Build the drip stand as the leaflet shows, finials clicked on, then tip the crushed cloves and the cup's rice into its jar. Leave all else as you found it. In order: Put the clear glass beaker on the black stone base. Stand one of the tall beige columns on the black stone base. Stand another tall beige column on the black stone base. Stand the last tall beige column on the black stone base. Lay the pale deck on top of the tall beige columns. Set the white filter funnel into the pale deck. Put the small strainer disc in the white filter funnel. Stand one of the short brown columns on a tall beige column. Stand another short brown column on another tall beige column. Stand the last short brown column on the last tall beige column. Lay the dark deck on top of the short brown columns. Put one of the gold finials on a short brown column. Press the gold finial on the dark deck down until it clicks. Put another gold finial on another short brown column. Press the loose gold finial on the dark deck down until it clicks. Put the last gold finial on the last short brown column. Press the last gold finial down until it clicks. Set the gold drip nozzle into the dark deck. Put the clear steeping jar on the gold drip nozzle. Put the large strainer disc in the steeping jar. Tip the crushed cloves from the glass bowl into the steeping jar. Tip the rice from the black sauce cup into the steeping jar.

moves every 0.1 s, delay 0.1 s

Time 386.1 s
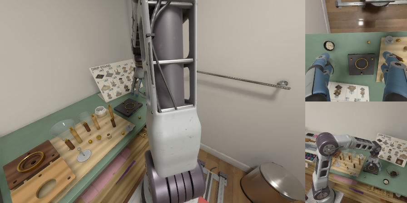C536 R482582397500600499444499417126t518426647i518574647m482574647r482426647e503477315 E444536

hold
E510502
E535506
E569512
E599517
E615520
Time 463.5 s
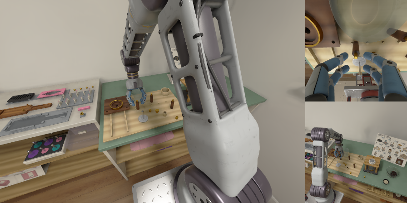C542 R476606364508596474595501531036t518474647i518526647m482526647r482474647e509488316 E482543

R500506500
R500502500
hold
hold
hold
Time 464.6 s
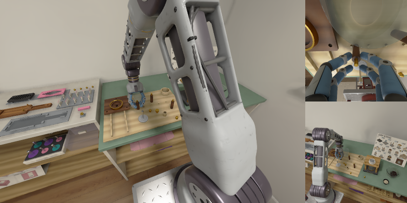C542 R476611364508596474595501531017t518484647i518517647m482515647r482485647e508490317 E482543

Rt500517492i500475488m500477488r500523488
Rt500522489i500469484m500472484r500528484
R500499500m500479488r500521488
R500494500t500522489i500469484m500479488r500521488
R500486500
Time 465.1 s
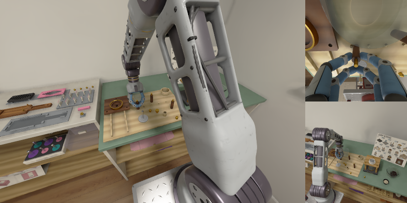C542 R476610364508596474595501531013t518486646i518515646m482505642r482495642e508490317 E482543

R501476500
R504468502
R512460506
R521457510
R531461515
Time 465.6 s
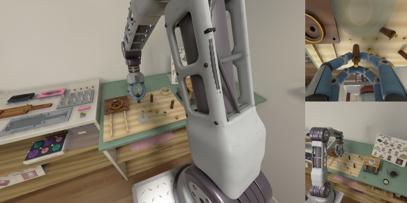C542 R480595366507596475595501531013t518486646i518515646m482505642r482495642e512485312 E482543

R540471519
R545479522
R547484523
R548487524
R548487523
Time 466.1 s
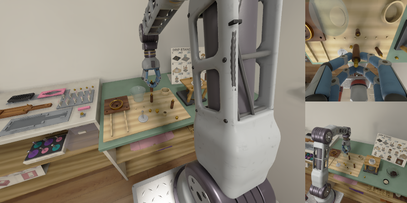C542 R502581376507596474595501531013t518486646i518515646m482505642r482495642e523481310 E482543

R548487523
R548487523
R548487524
R547486524500500500500
R548486523
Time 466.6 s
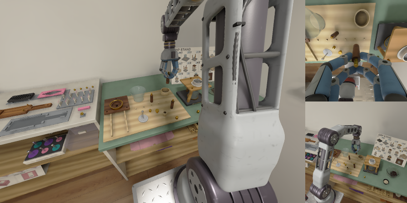C542 R527574389507596474595502531013t518486646i518515646m482505642r482495642e532483316 E482543

R548487523
R548487523
R547487523
R547486523
R546487522
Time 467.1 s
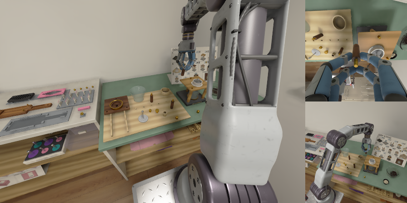C542 R552567401506596474595502531013t518486646i518515646m482505642r482495642e542488324 E482543

R540490519
R532494516
R521504511
R511512506
R504513502500500500500
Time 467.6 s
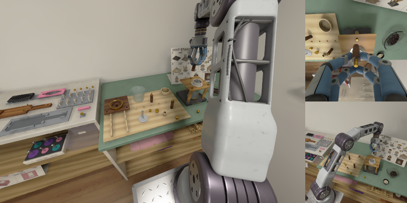C542 R569565410506596474595502531013t518486646i518515646m482505642r482495642e551496332 E482543

R501510500
R500506500
R499503500
hold
hold
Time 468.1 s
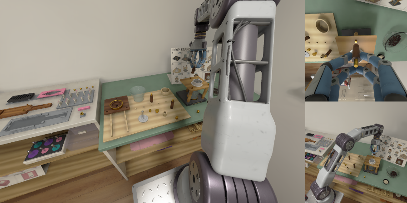C542 R569569410506596474595502531013t518486646i518515646m482505642r482495642e551497334 E482543

hold
R500506501
R499512501
R499517501
R500518501
R500517501
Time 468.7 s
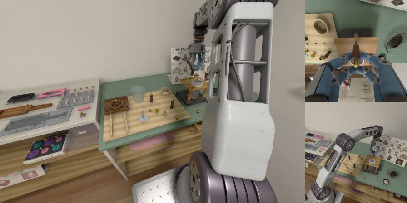C542 R569574411506596474595502531013t518486646i518515646m482505642r482495642e551497334 E482543

R500513500
R500509500
R500508500
R500505500
hold
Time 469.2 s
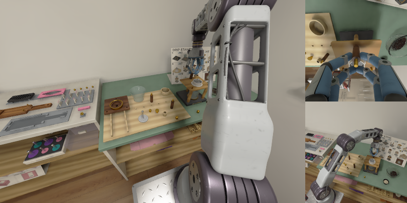C542 R569580411506596474595502531013t518486646i518515646m482505642r482495642e551499335 E482543

hold
Rt500517493i500476490m500484492r500516492
R500499500t500506498i500491497m500494498r500506498
Rt500499500i500500501m500501500r500499500
Ri500500499
Rt500500499i500501499
Rt500500499m500500499r500500499
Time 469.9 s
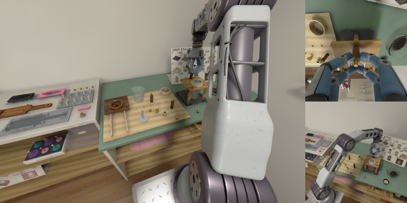C542 R569580411506596474595502531017t518483646i518517647m482507643r482493643e551499335 E482543

Rt500498500i500502500m500502500r500498500
Rt500493500i500507500m500510501r500490501
Rt500491501i500509501m500514503r500486503
R500499500t500498501i500502501m500509503r500491503
R500493500t500498500i500502500m500508502r500492502
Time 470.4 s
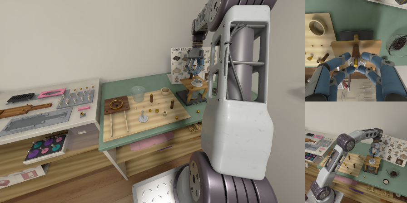C542 R569580411506596474595502531029t518478646i518522646m482514644r482486644e551499335 E482543

R499485500t500498500i500502500m500507501r500493501
R493474497500499500500r500493501
R485467494500497500500i500502500m500505501
R470473488500493499500
R456488483500490499500
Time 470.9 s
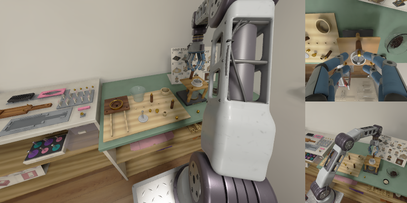C542 R566570409507597475595502533035t518474647i518526646m482525646r482475646e550496333 E482543

R448500480500489500500
R448506479500489500500
R447508479500489500500
R447508479500489500500
R448508479500489501500
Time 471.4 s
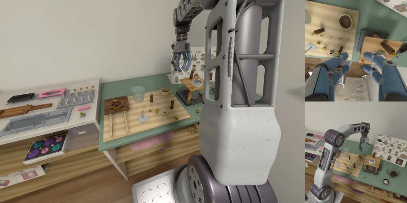C542 R541569399513597477586500550036t518474647i518526646m482526647r482474647e537487322 E482543

R448508479500489501500
R447509480500489500500
R448511480500489500500
R453520482500490501500
R460529484500491501500
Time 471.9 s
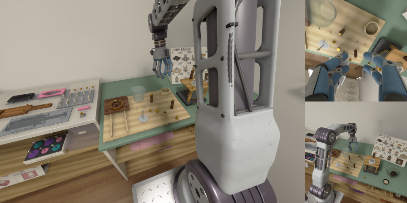C542 R513574388518596480574500567036t518474647i518526646m482526647r482474647e526483314 E482543

R473535489500494500500
R485535494500497500500
R494531498
R498523499500499501500
R500516500
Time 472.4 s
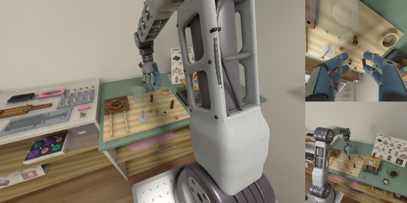C542 R501590383519596482568500574036t518474647i518526646m482526647r482474647e519486316 E482543

R500510500
R500506500
R500503500
hold
hold
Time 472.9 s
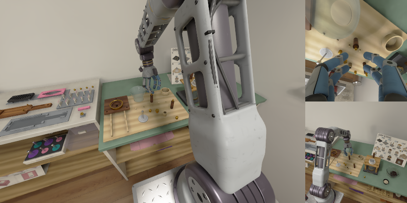C542 R501596383519597482567500574036t518474647i518526646m482526647r482474647e518487318 E482543

R500505500
R500512500
R500522500
R500528500
R501527500
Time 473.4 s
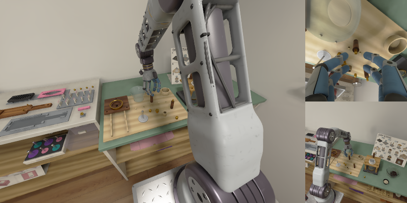C542 R501602383519597482567501574036t518474647i518526646m482526647r482474647e517489320 E482543

R501522500
R500513500500500500500
R500507500
R500502500
hold
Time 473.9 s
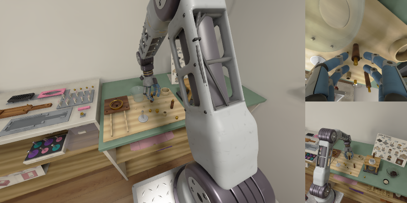C542 R501611383519597482567501574036t518474647i518526646m482526647r482474647e516492325 E482543

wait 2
Rt500503500i500497500m500496500r500504500
R500501500t500507500i500493500m500493500r500507500
Rt500510500i500490500m500489500r500510500
Rt500511500i500489500m500488500r500512500
Rt500502499i500497499m500496499r500504499
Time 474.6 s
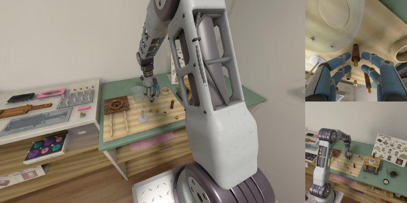C542 R501611383519597482567501574021t518482647i518519647m482518647r482481647e516492325 E482543

Rt500509497i500487495m500487495r500513495
Rt500517492i500476488m500478488r500522488
Rt500522489i500470484m500472484r500528484
R500499500m500480488r500520488
R500494500t500522490i500469485m500480489r500520489
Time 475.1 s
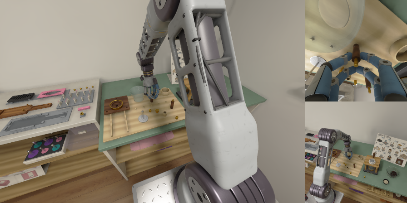C542 R501611383519597482567501574014t518486646i518515645m482505642r482495642e516492325 E482543

R500487500t500521490
R501477500
R503469500500501500500i500469484
R510460499500503500500
R518455499500505500500
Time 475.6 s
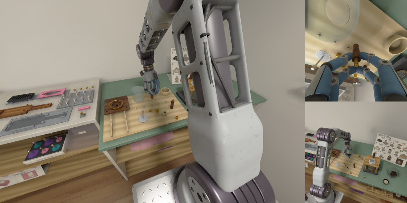C542 R502600383519597482568500573013t519486646i518515646m482505642r482495642e518489321 E482543

R529457498500507500500
R538464498499509500500
R545472498499510499500
R548477498500511499500
R550479497500512500500
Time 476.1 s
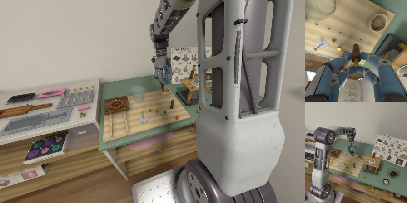C542 R520581382516597479578501562013t519486646i518515646m482505642r482495642e528481312 E482543

R551478497500512500500
R550479497500512499500
R549479497500512499500
R549479497499511500500
R547480497499511500500
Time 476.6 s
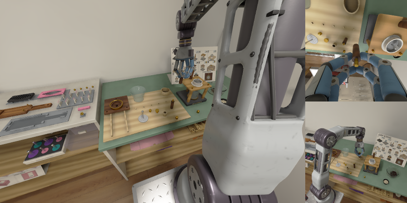C542 R546569380511597476590501544013t519486646i518515646m482505642r482495642e539478306 E482543

R541484498500510499500
R533490498500508499500
R520501498
R510511500500502500500
R503513501
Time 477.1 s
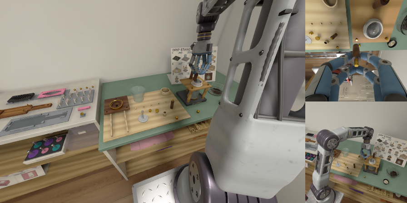C542 R563565379507597475595501531013t519486646i518515646m482505642r482495642e546477305 E482543

R501510500
R499506500
R500503500
hold
hold
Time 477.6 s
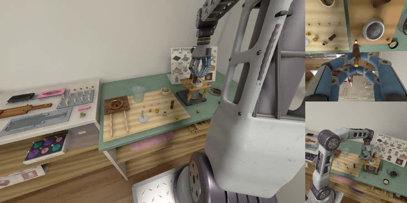C542 R564569380507597475595501531013t519486646i518515646m482505642r482495642e546478307 E482543

hold
R499505500500500499500
R499511501
R499517501499500499500
R499519501
R499517500
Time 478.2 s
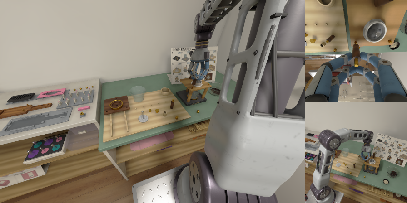C542 R563574380508596474595500531013t519486646i518515646m482505642r482495642e546479308 E482543

R500513500
R500511500
R500509500
R500505500
hold
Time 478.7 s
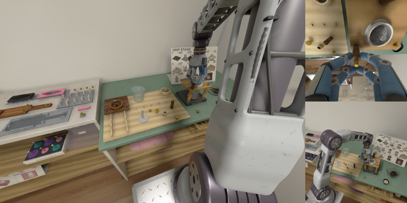C542 R563580380508596474595500531013t519486646i518515646m482505642r482495642e547480311 E482543

hold
R500500500t500511496i500483493m500489495r500511495
R500499500t500501500i500499500m500499500r500501500
Rt500499500i500501500m500501500r500499500
hold
Rt500500499i500500499m500500499r500500499
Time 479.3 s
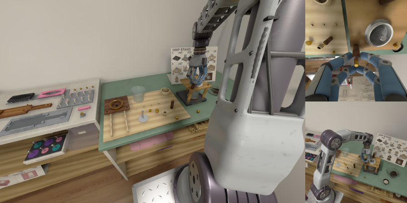C542 R563580380508596474595500531017t519484646i518517647m482507643r482493643e547480311 E482543

Rt500499499i500500499m500501499r500499499
Rt500495499i500504499m500505500r500495500
Rt500490500i500509500m500513502r500487502
Rt500492501i500508501m500514504r500486504
R500498500t500498501i500503501m500510503r500490503
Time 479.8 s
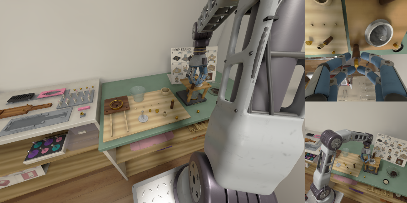C542 R563580380508596474595500531025t518479645i518521646m482511643r482489643e547480311 E482543

R500491500t500498501i500502501m500509502r500491502
R498481499
R494468497t500498500i500501500
R485465493r500498501
R469477487
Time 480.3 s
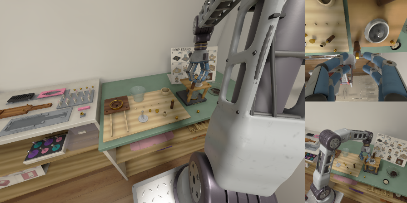C542 R563574379508596474595500531035t519474647i518526647m482524646r482476646e546479308 E482543

R456496482500500500500
R453513480
R456526480500500501500
R463536484
R471540487
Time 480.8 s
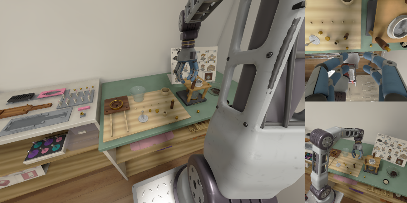C542 R542572370509596474595500531036t519474646i518526647m482525646r482474647e539475299 E482543

R482541492
R491536496
R497529499
R499520500
R500514500
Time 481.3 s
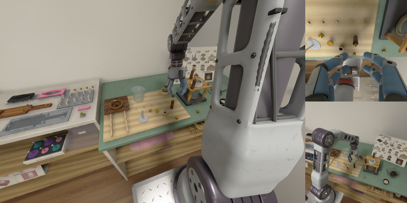C542 R533591366508596474595500531036t519474646i518526647m482525646r482474647e536477305 E482543

R500509500
R500505500
hold
hold
hold
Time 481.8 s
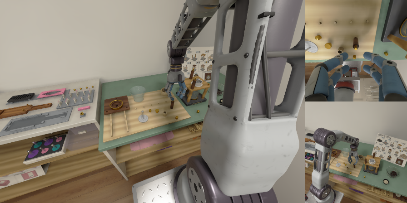C542 R533596366508596474595500531036t519474646i518526647m482525646r482474647e535478307 E482543

R500505500501500501500
R500512500
R500521500
R500528500
R500528500
R500522500
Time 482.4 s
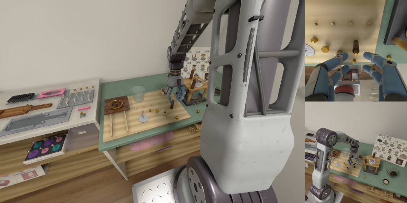C542 R533604367507597475595501531036t519474646i518526647m482525646r482474647e535481312 E482543

R500513500
R500507500
hold
hold
hold
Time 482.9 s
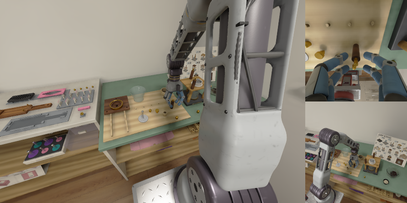C542 R533611367507597475595501531036t519474646i518526647m482525646r482474647e535483316 E482543

Rt500503500i500497500m500497500r500504500
R500501500t500507500i500493500m500494500r500507500
Rt500510500i500490500m500491500r500510500
Rt500511500i500488500m500489500r500512500
Rt500505500i500495500m500495500r500502499
Rt500505498i500491497m500492498r500509497
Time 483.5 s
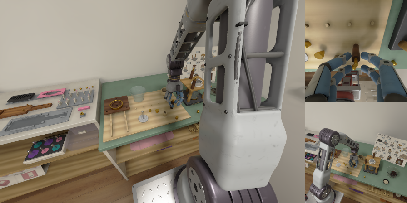C542 R533611367507597475595501530018t519483646i518517647m482518646r482483647e535483316 E482543

Rt500513494i500480490m500483492r500519491
Rt500521489i500469483m500473485r500529484
R500499500
R500494500t500522489i500469484m500479489r500520489
R500487500m500480489
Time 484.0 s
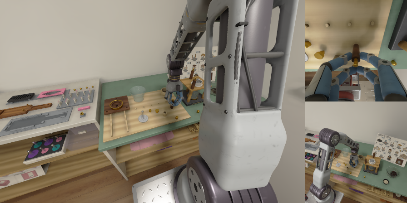C542 R533611367507597475595501530013t519485646i518515646m482506642r482496642e535483316 E482543

R500476500
R500465500
R500454500
R500448500
R502445500
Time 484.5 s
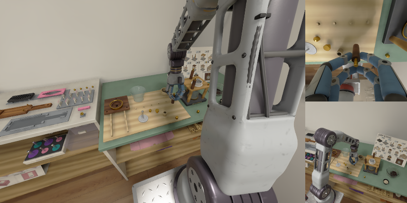C542 R533596367507597475595501531013t519486646i518515646m482506642r482496642e536478307 E482543

R506445502
R514447505
R522451508
R532458512
R540466515
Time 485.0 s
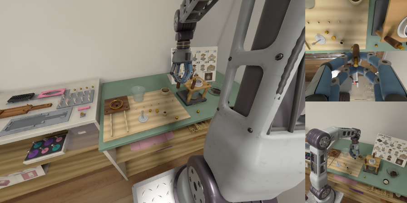C542 R538568368507597476595501531013t519486646i518515646m482506642r482496642e538473296 E482543

R546476517
R549483519
R551487520
R551489519
R551490519
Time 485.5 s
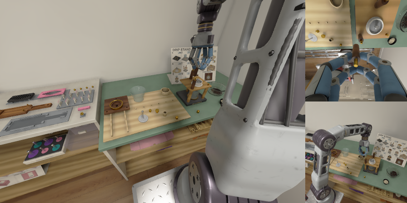C542 R562555378506597475595502531013t519486646i518515646m482506642r482496642e546476301 E482543

R551492520
R549500519
R545512518
R532524512
R518531507
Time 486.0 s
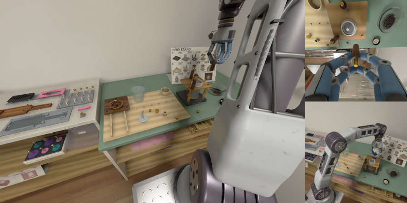C542 R586553387506597475595502531013t519486646i518515646m482506642r482496642e556483314 E482543

R506529503
R502524501
R500516500
R500510500
R500506500
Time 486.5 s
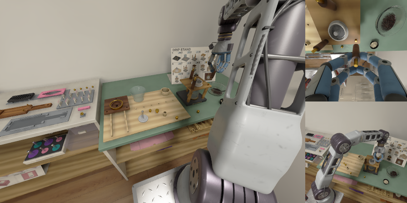C542 R593567390507597475595501531013t519486646i518515646m482506642r482496642e559486318 E482543

R500503500
hold
hold
R499505501
R499511501
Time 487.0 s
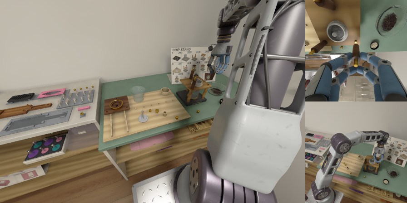C542 R593569390507597475595501531013t519486646i518515646m482506642r482496642e559486318 E482543

R499517501499500501500
R500519501
R500517501
R500512500
R500510500
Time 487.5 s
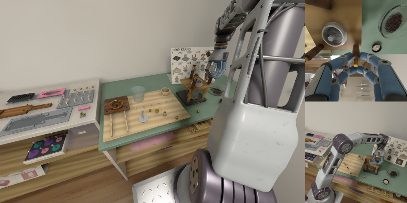C542 R593577390506597475595502531013t519486646i518515646m482506642r482496642e560488321 E482543

R500509500
R500505500
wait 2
Rt500517493i500476489m500485492r500515492
R500499500t500506498i500491497m500495498r500506498
Rt500499500i500500501m500500501r500500501
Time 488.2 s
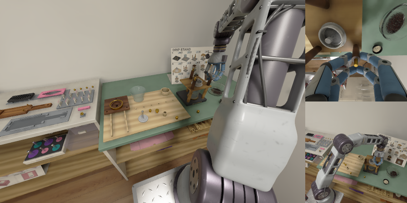C542 R593580390506597475595502531013t519485646i518515646m482506642r482496642e560489321 E482543

Ri500501500m500501500r500499500
Rt500499499
Ri500501499m500500499r500499499
Rt500498499i500502499m500502499r500498499
Rt500493500i500507499m500510501r500490501
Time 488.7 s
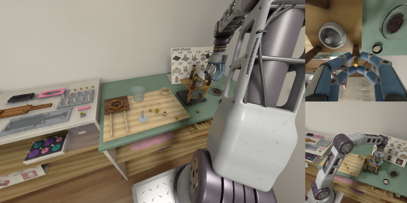C542 R593580390506597475595502531018t519483646i518517646m482508643r482494643e560489321 E482543

Rt500491501i500508500m500513503r500485503
Rt500494501i500506501m500513503r500486503
Rt500498501m500509503r500490503
Rt500499500m500506501r500494501
R500495500t500496500i500504500m500507501r500492501
